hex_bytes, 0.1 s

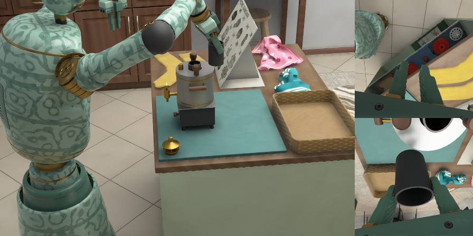R 104 695 1643, 40 90 15, -33 -1 95, 52. L -294 767 2073, -1 100 0, 74 1 68, 19. Base. Camera 1024, -2 51 86, 100 4 0

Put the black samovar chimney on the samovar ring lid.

8898B776C80C8097FF9DC800800800800800800D36800800800
